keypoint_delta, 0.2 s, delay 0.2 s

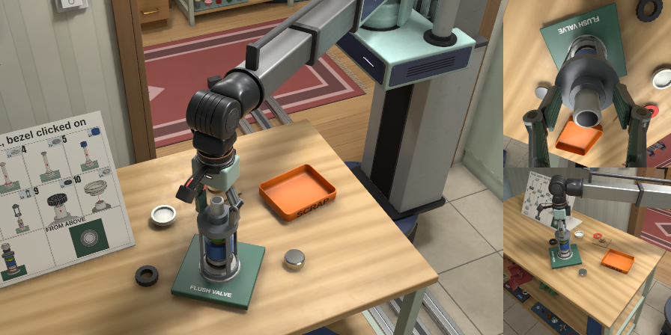R -57 836 823, 0 100 0, -88 0 48, 60. Camera 1021, 1 66 75, 100 -1 0

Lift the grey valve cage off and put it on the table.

R500500500475500513524499487
